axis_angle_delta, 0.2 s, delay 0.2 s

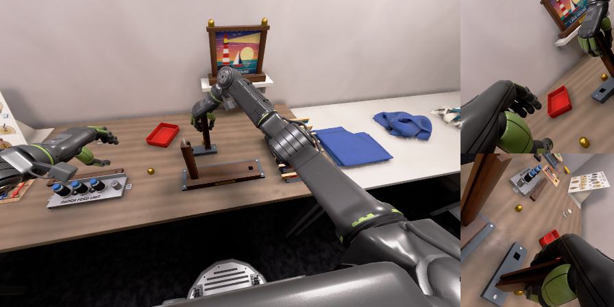R 623 16 147, 14 0 -99, -3 100 -1, 25, tips 15 25 125, 21 66 126, 4 66 126, -12 64 122, -28 69 110. L 458 292 223, 41 -10 -91, -88 21 -42, 49, tips 14 -15 124, 20 -78 126, 4 -79 125, -12 -79 122, -28 -81 109. Base. Camera 101 -10 552, 66 -11 -74, -15 -99 0

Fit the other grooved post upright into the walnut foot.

right position: 0.1 -0.1 0.3; rotation: 0.99 0.03 -0.13 0.1; gripper: 0.9; thumb: 0.1 1.6 -0.5; index: 0.0 -0.8 -0.3; middle: 0.0 -0.4 -0.2; ring: 0.0 -0.4 0.0; little: 0.0 -0.7 0.0
left position: 0.0 0.0 0.0; gripper: 4.9; thumb: 0.0 0.0 0.0; index: 0.0 0.0 0.0; middle: 0.0 0.0 0.0; ring: 0.0 0.0 0.0; little: 0.0 0.0 0.0
base: 0.0 0.0 0.0
